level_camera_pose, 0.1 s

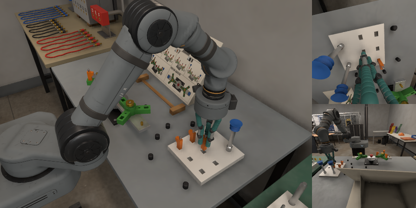R 164 601 550, 0 100 0, -43 0 -90, 15. Base. Camera 1523, 0 63 78, 100 0 0
R541650388500600500457500410015 B500500500

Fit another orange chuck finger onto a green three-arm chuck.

R537640390500600500468501405007
